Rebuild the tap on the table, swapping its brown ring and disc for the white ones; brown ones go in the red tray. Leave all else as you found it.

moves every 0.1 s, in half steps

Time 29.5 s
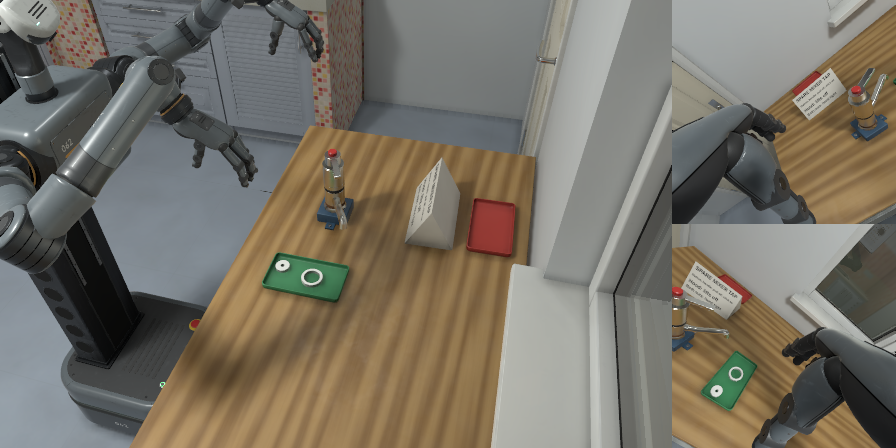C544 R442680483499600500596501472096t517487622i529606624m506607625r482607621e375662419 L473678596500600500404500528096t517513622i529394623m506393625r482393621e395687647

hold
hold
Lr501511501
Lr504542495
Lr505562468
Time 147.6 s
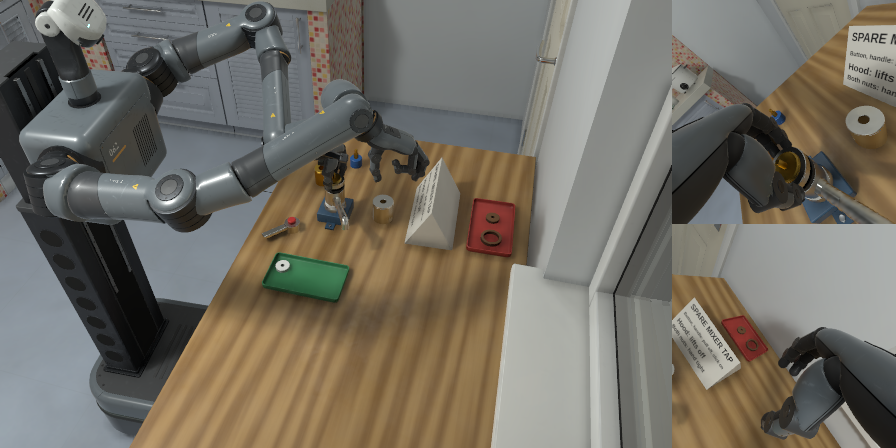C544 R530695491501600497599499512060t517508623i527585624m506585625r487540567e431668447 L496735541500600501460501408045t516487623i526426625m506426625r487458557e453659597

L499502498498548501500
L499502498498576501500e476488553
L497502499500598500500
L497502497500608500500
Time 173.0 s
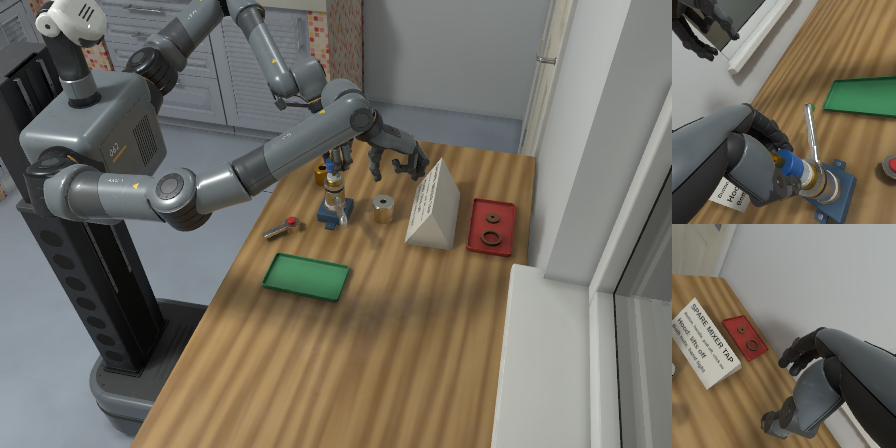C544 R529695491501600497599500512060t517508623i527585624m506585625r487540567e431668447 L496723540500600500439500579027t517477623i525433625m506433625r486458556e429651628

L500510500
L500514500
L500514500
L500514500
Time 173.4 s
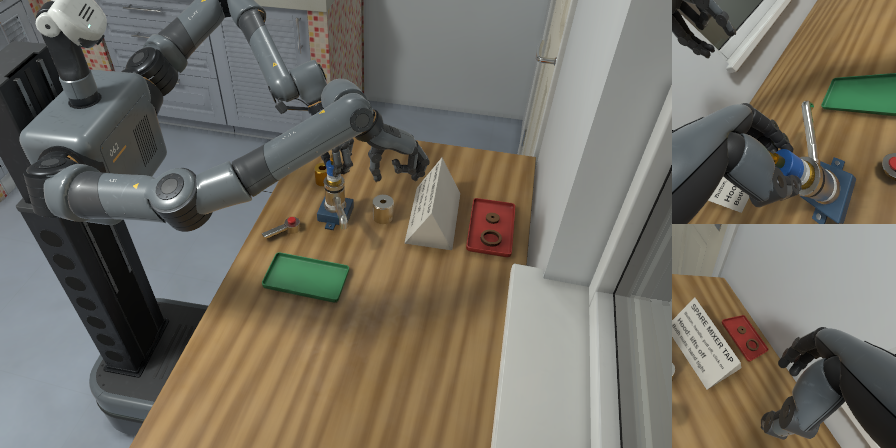C544 R530695491501600497599500512060t517508623i527585624m506585625r487540567e431668447 L496726540500600500439500579027t517477623i525433625m506433625r486458556e429651628

L500514500
hold
hold
hold
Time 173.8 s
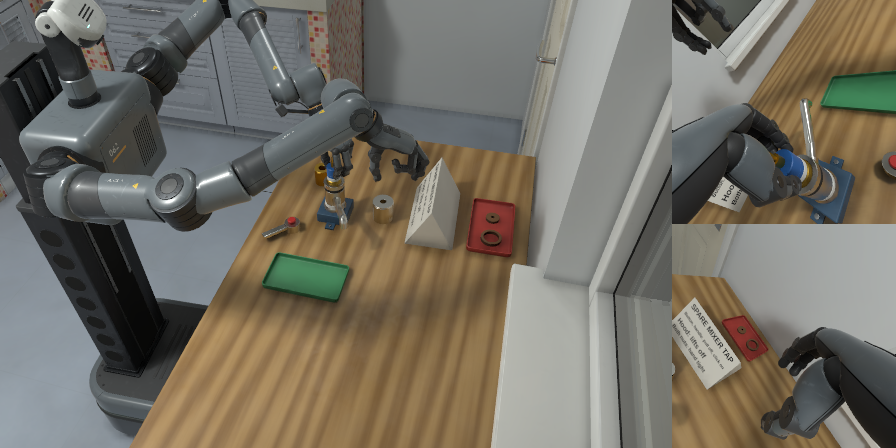C544 R529695491501600497599500512060t517508623i527585624m506585625r487540567e431668447 L496728540500600500439500579027t517477623i525434625m506434625r486458556e430652628

Lt501485497i499508498m500507498
Lt500495499i500503499m500502499
L500498500t500501500i500499500m500499500
L500492500t500501500i500499500m500499500
L500478500t500501500i500498500m500498500
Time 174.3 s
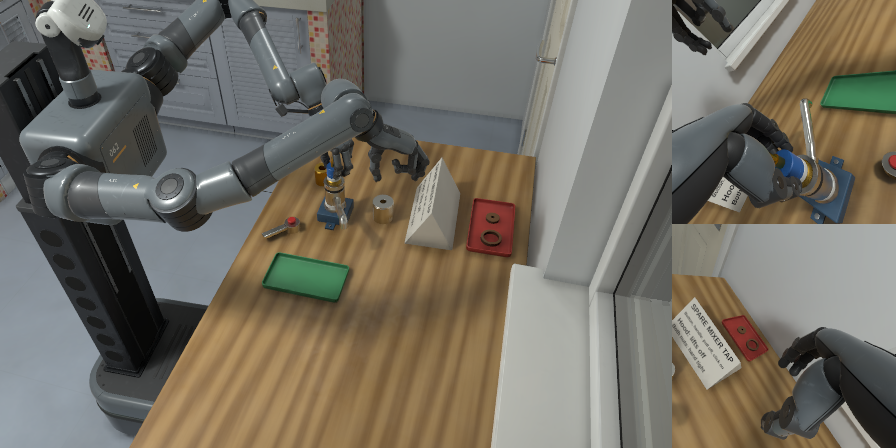C544 R530695491501600497599500512060t517508623i527585624m506585625r487540567e431668447 L496727540500600500439500579030t517479624i525432625m506432625r486458556e430652628

L499462498t500502500i500498500m500498500
L497442499t500505500i501493500m500493500r500501502
L497426503t500510500i501488500m500488500r500501505
L497430512500508500500t500514500i501485500m500485500r500501505
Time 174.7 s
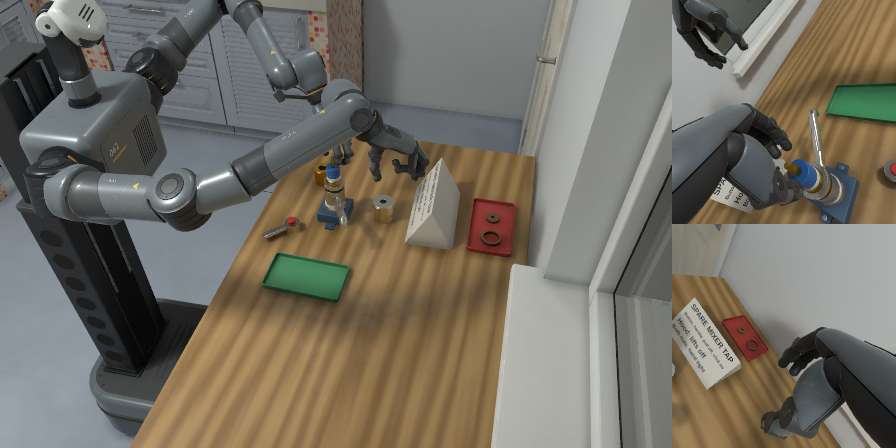C544 R530695491501600497599500512060t517508623i527585624m506585625r487540567e431668447 L496716540500600500439500579043t517484624i526424625m506425625r487459559e427650629

L493446528500516500500i501488500m500488500r500501506
L485470558500520500500t500505500r500501505
L480490584500524500500r500501504
L475514598501526502500
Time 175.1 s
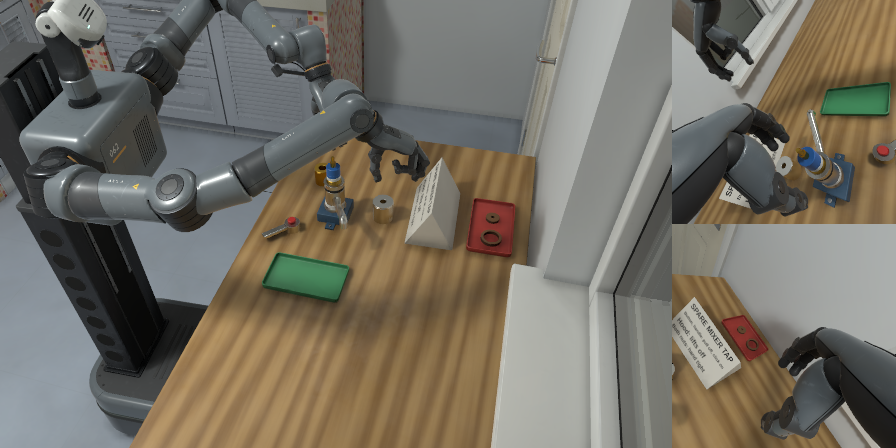C544 R530695491501600497599500512060t517508623i527585624m506585625r487540567e431668447 L493708551501600500451501587065t517494624i527413625m506413625r487460565e418651635

L475532598501528502500r500500501
L480558584501530502500
L483582568500530500500
L490598549500530500500
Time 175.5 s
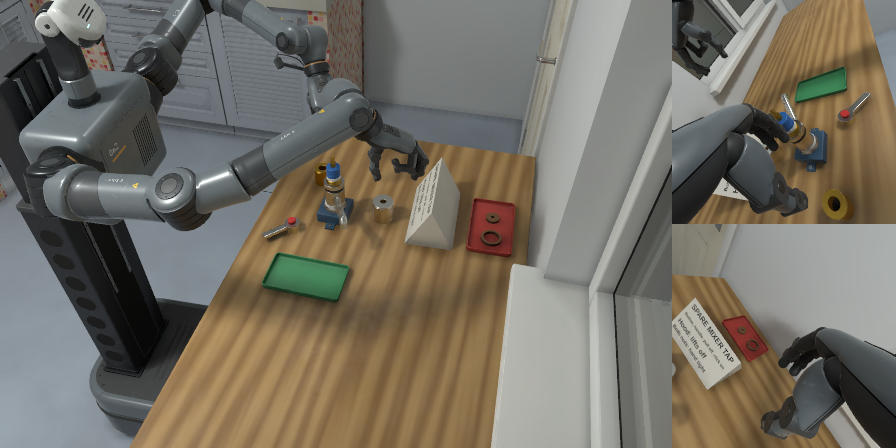C544 R529694492501600497599500512060t517508623i527585624m506585625r487540567e431668447 L487720569501600499471501596065t517494624i527413625m506413625r487460566e410655641

L493602532501530502500
L496598520503528501500e539502484
L498586510502526499500
L500566504502524499500
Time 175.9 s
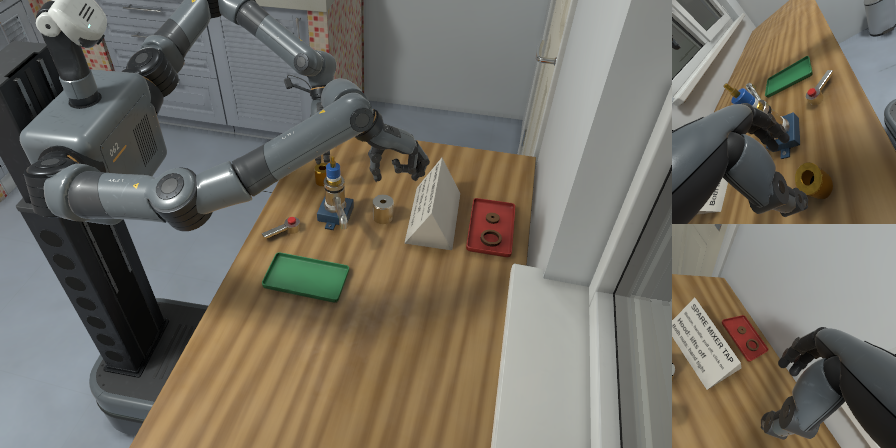C544 R530695491501600497599500512060t517508623i527585624m506585625r487540567e431668447 L486740574500600500492500600065t517494624i527413625m506413625r487460566e417657638

L498550501500522500500
L500524500499514498500
hold
L498500501
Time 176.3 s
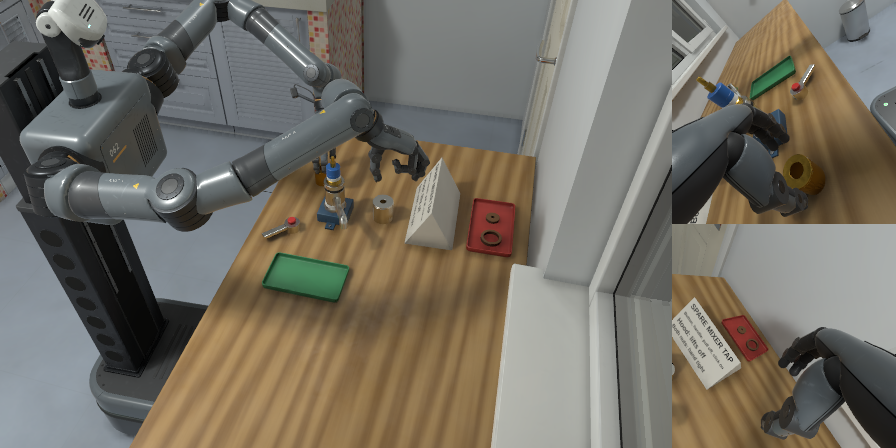C544 R530695491501600497599500512060t517508623i527585624m506585625r487540567e431668447 L486747575500600500503500600065t517494624i527413625m506413625r487460566e422658636

hold
L500502500t500498500i500501500m500503500
L500516500t500496500i500504500m500505500
L502532499t500496500m500505500
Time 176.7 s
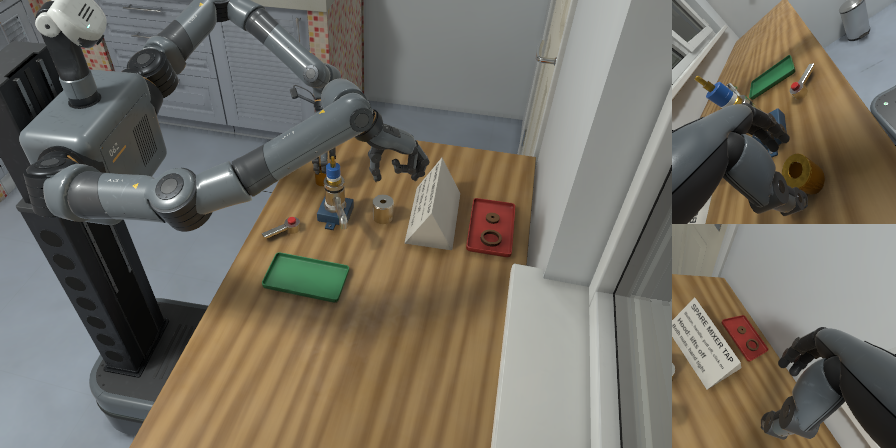C544 R529695491501600497599500512060t517508623i527585624m506585625r487540567e431668447 L486749575500600500503500600061t517492624i527414625m506415625r487460566e422658636

L501538497t500496500i500503500m500505500
L502536499t500496500i500504500m500505500
L500526500t500496500i500504500m500505500
L500516500t500496500i500504500m500505500
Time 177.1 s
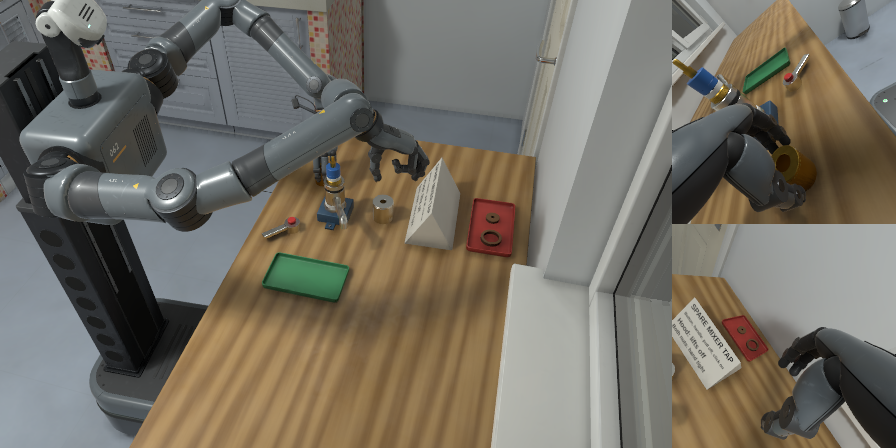C544 R530695491501600497599500512060t517508623i527585624m506585625r487540567e431668447 L486756575500600500502500600050t517488624i527419625m506422625r487460566e425661635

Lt500496500i500505500m500506500
Lt500496500i500505500m500506500
Lt500496500i499506500m500506500
Lt500500499i499506500m500501500
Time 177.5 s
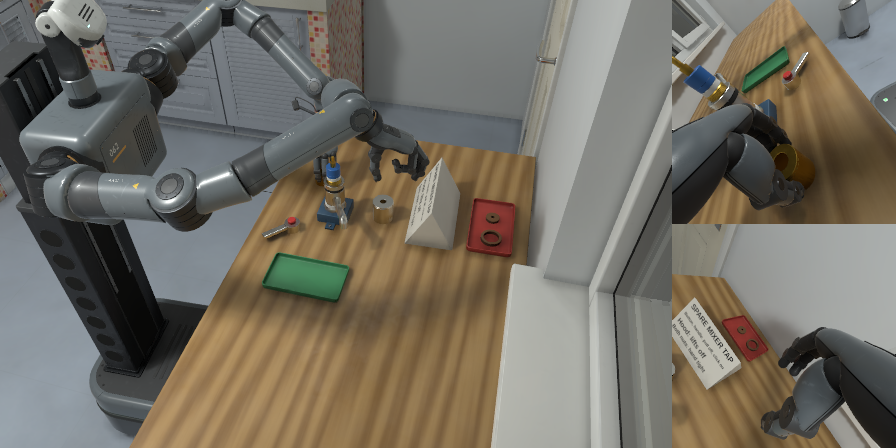C544 R530695491501600497599500512060t517508623i527585624m506585625r487540567e431668447 L487757575500600500502500600041t517484624i526425625m506428625r487460566e426661634

L498500501t500501500i499506500
L498498501t500494499i500503499m500504498
L500484500501496502500t501482497i500507498m500509497r500500498
L500464500501488502500t502481497r500500497
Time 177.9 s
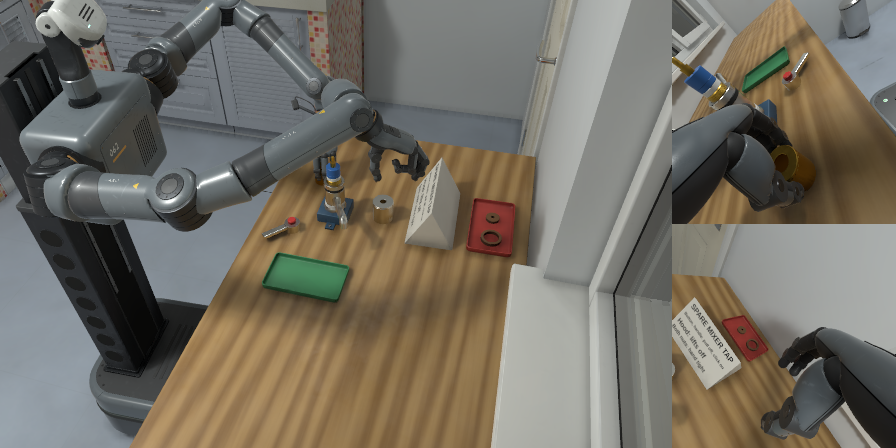C544 R530695491501600497599500512060t517508623i527585624m506585625r487540567e431668447 L486756575500600500501500600038t517484623i526428625m506429624r487460566e425661635

L499444498500470500500t502480496i499508498m500509497r500500497
L498428496500452500500t502477496i499510498m500511497r500500497
L500416491500442500500t502475494i499512497m500512496r500500497
L502408486500436500500t502472494i499513497m500514496r500500497
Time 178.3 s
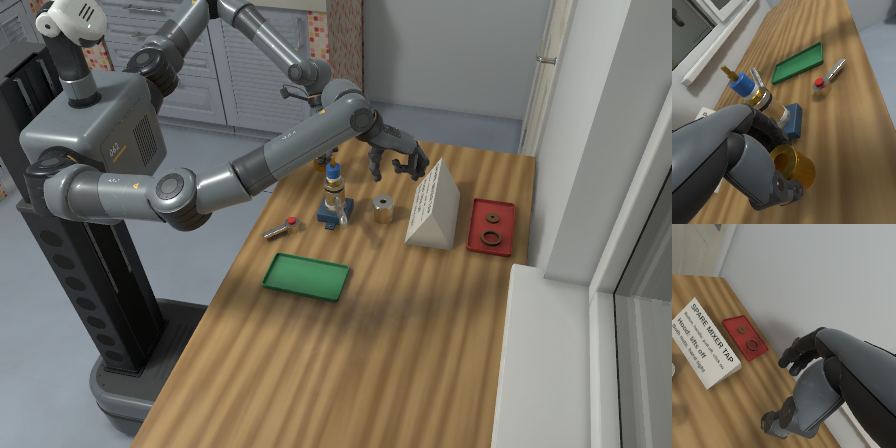C544 R530695491501600497599500512060t517508623i527585624m506585625r487540567e431668447 L487744574500600500476500597037t517482623i526428625m506429624r487460562e413657640

L505406478500432500500t503471493i499514497m500514495r500500497
L506408471500430500500
L509416463500430500500r500499498
L513422457500428500500
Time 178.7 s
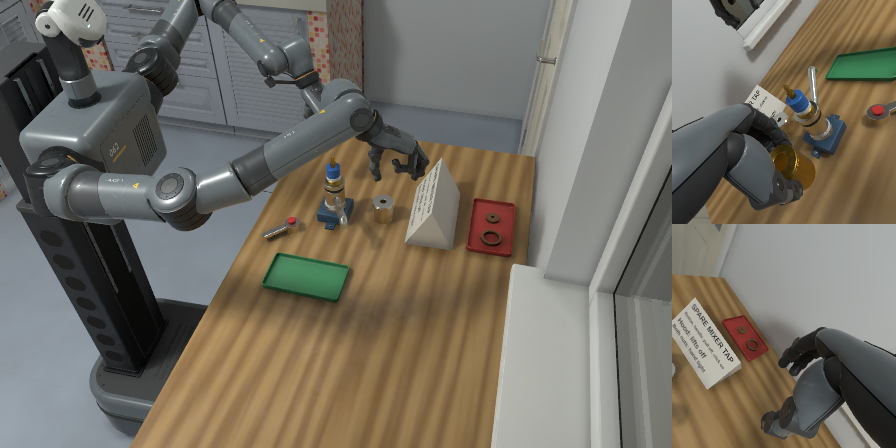C544 R529695491501600497599500512060t517508623i527585624m506585625r487540567e431668447 L488722568500600501427499569037t516482623i526428625m506429625r487460559e405657643

L514428445498426501500
L516434435497426499500r500499499e560472468
L519440427499426498500e581456447
L520446425500428500500
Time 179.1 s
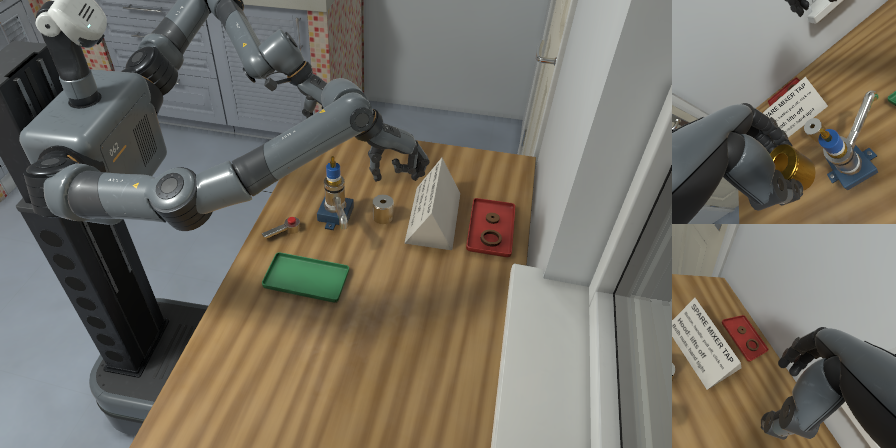C544 R530694492501600496599500512060t517508623i527585624m506585625r487540567e431668447 L492707555500600500402500521037t516482624i526428625m506429625r487458557e417651636

L517460428500432500500
L516474435500436500500
L512500455500442500500
L505524473500450500500e544484438
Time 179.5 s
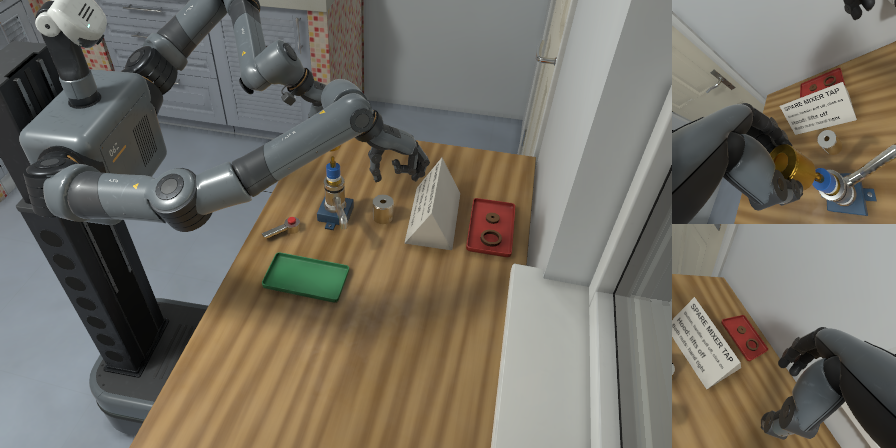C544 R530695491501600497599500512060t517508623i527585624m506585625r487540567e431668447 L496702541500600500404500474037t516482624i526428625m506429625r487458557e434643619

L501542488500468500500e528496461
L501546497e517508483
L499542503e510512498
L498530501e506508499
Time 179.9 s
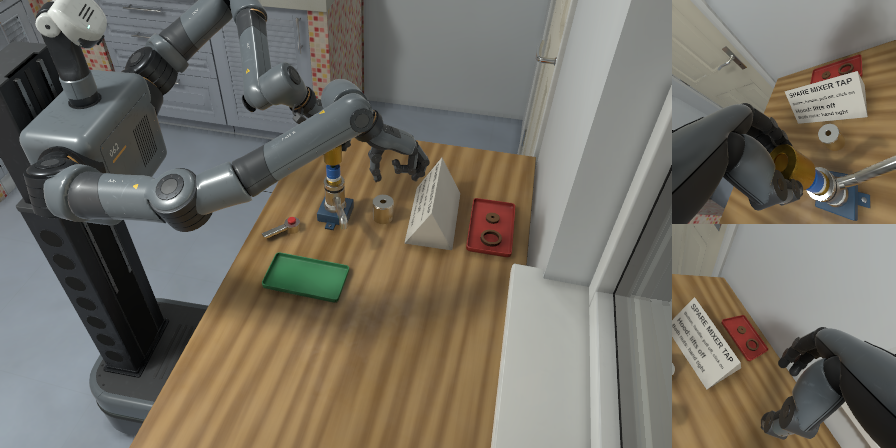C544 R530695491501600497599500512060t517508623i527585624m506585625r487540567e431668447 L496710540500600500408500460037t516482624i526428625m506429625r487458557e439644613

L498516501
hold
L500498500
hold
hold
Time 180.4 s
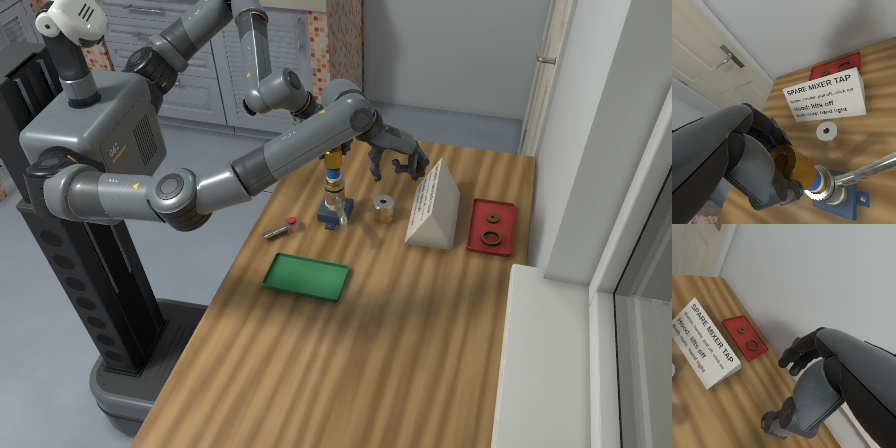C544 R530695491501600497599500512060t517508623i527585624m506585625r487540567e431668447 L496714540500600500408500460037t516482624i526428625m506429625r487458557e439644613

hold
L500504500504500498500
L500510500506500499500
L500512500506500499500
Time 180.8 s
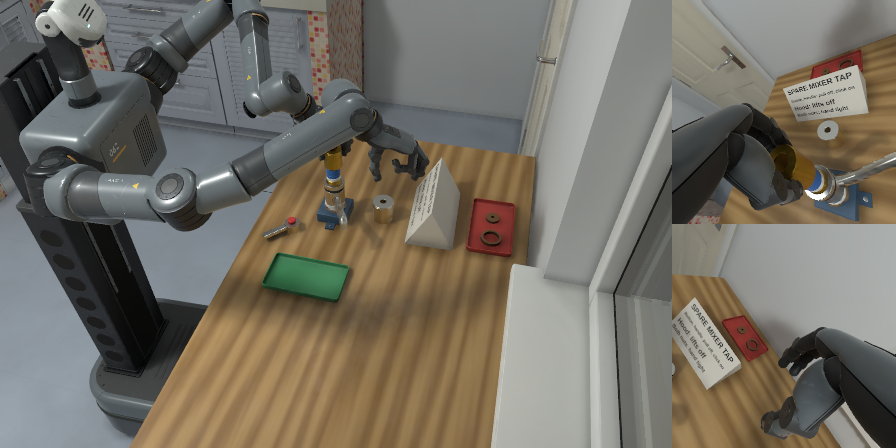C544 R530695491501600497599500512060t517508623i527585624m506585625r487540567e431668447 L496715540500600503408501460037t516482624i526428625m506429625r487458557e440645612

L499514498
L499524498500500500500
L498534501
L498540501
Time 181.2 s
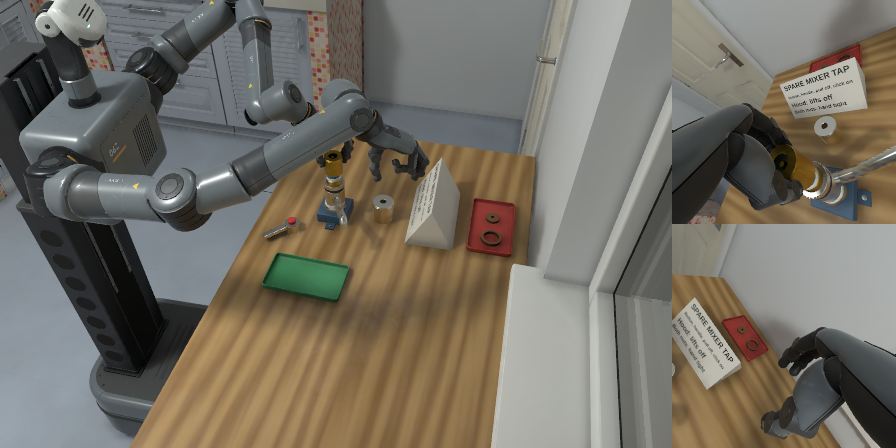C544 R530695491501600497599500512060t517508623i527585624m506585625r487540567e431668447 L496721540500600504408502460037t516482624i526428625m506429625r487458557e442646611

L500538500
L500526500496500500500
L498514501491504500500
L498504501494524501500
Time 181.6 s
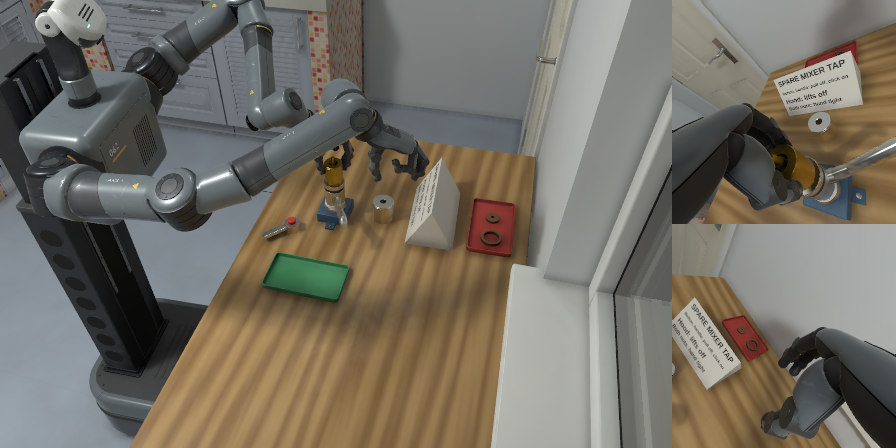C544 R529694491501600497599500512060t517508623i527585624m506585625r487540567e431668447 L496726540500600500407500463037t516482624i526428625m506429624r487458557e442649612

L500504500498548501500e476504538
L498504501500576500500
L497504499500598500500
L498504501500602500500
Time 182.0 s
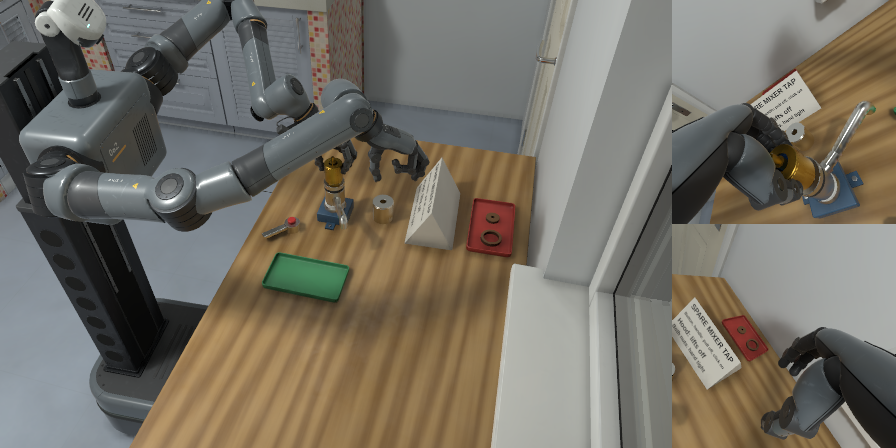C544 R529695491501600497599500512060t517508623i527585624m506585625r487540567e431668447 L496726540500600500402500521036t517482624i526428625m506429624r487458557e435651623

L498504501500598500500e461502536
L498504501501588502500
L498504501498576501500
L499504503498570501500
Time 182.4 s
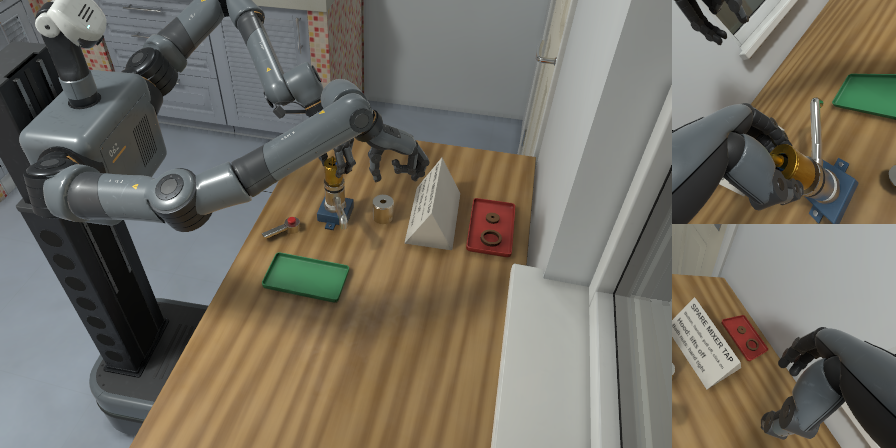C544 R529695491501600497599500512060t517508623i527585624m506585625r487540567e431668447 L496726540500600500433500574036t517482624i526428625m506429624r487458557e429651628

L501504502500566500500
L501504502500562500500
L500500500500550500500
L500494500500528500500
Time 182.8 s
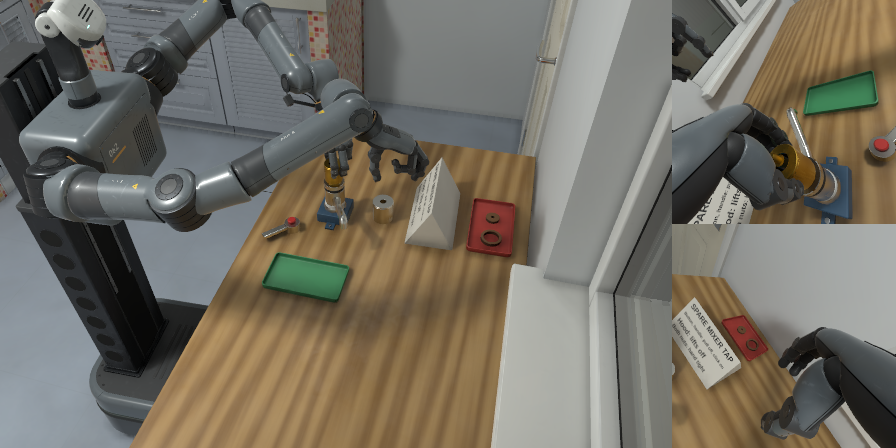C544 R529695491501600497599500512060t517508623i527585624m506585625r487540567e431668447 L496726540500600500467500594036t517482624i526428625m506429624r487458557e431652626

L500490500
hold
hold
L527490483t502476494i499512497m500512496r500499499e523494474
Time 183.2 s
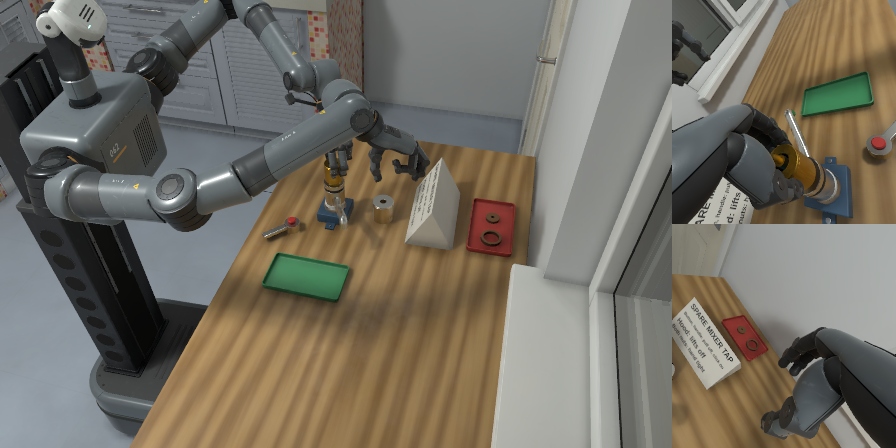C544 R530695491501600497599500512060t517508623i527585624m506585625r487540567e431668447 L496726540500600500468500595037t518482624i526428625m506430624r487458557e432652626

L551490463t501490499i500505499m500505499e544496453
L549490444t498497500i500498500m500496501r500501500e544496448
R505506491 L518498430t502498500i501493502m500490503r500501501
R500502485 L481500436501502502500t504500500i501493501m500493501
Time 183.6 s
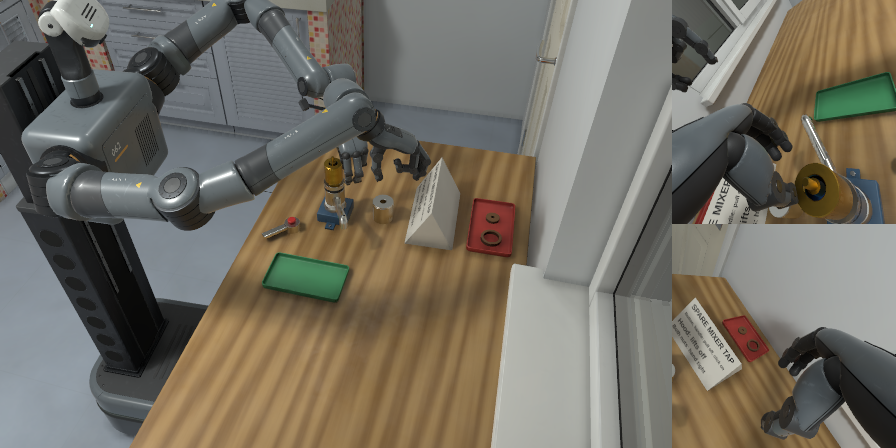C544 R531695491500600496599500513060t517508623i527585624m506585625r487540567e431668447 L505725530500600500469500595039t513484624i526428625m506429625r487458557e439651617

L456498457t505501500i500495500m500495500
R491492504 L445500495t505505500i501494500m500494500
R497496512 L451504527t504510500i501492500m500491500r500501504
L474506549t502513500i501495500r500502506
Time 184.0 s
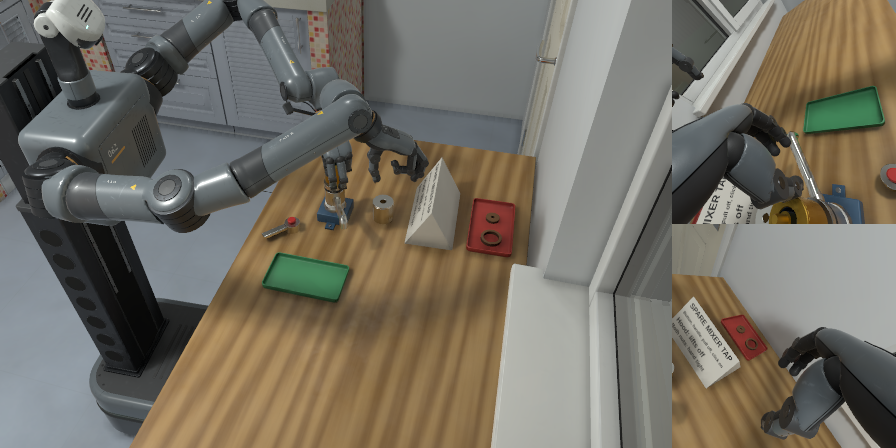C544 R529694490501600497599499512060t517508623i527585624m506585625r487540567e430668447 L494724527501600500470500595042t521479623i527420625m506420625r487459560e438650618

R503502507 L499508560501496502500t499516501r500501506e473502532
R503502507 L527510554t493518500m500499500r500500505e486504517
L548508533t492516500e506510499
R507504501 L555504501t490505499r500500502e523506478
